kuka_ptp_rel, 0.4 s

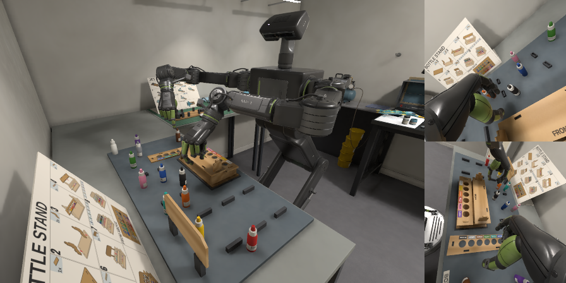R joints 94 60 -84 97 107 -75 -16, 467 -244 973, -19 -8 -98, 55 81 -18, 52, tips 15 2 125, 15 92 126, 6 44 74, -10 40 66, -21 39 60. L joints 90 25 -88 100 54 -84 76, 539 50 931, 0 3 -100, -100 -1 0, 33, tips 15 -22 125, 24 -70 126, 7 -69 126, -9 -41 66, -21 -39 60. Torso joints 359. Base. Camera 850 588 1283, -53 -74 -42, -81 59 -1

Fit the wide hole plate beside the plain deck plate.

R: PTP_REL {A1 0.60, A2 -3.48, A3 -2.53, A4 -3.72, A5 -2.48, A6 -3.58, A7 14.77}
R: GRIP(51.9)
L: PTP_REL {A1 0.54, A2 6.43, A3 2.89, A4 -9.15, A5 4.06, A6 6.74, A7 -14.41}
L: GRIP(18.3)
L: SET_thumb({thumb_x 1.1, thumb_y -6.9, thumb_z -1.2})
L: SET_index({index_x -1.2, index_y 7.2, index_z -1.2})
L: SET_middle({middle_x 0.0, middle_y 6.5, middle_z -1.2})
L: SET_little({little_x -0.2, little_y 0.0, little_z -1.1})
